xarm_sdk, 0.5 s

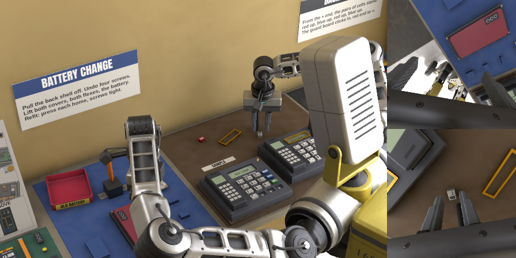R 476 -290 39, 0 0 -100, 79 62 0, 28. L 410 280 186, 0 0 -100, 45 -89 0, 110. Base. Camera -405 1052 1235, 52 -61 -60, -77 -64 -1
right.set_servo_cartesian([475.7, -290.2, 39.4, 179.9, 0.2, 128.1])
right.set_gripper_position(216)
left.set_servo_cartesian([409.9, 280.2, 186.4, 179.8, -0.1, 26.7])
left.set_gripper_position(850)
base.move(0.0, 0.0, 0.0)

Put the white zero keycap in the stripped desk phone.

right.set_servo_cartesian([475.3, -288.9, 19.1, 180.0, -0.2, 128.2])
right.set_gripper_position(0)
left.set_servo_cartesian([409.8, 280.1, 186.1, 179.8, -0.1, 26.7])
base.move(-0.1, 0.0, 0.0)
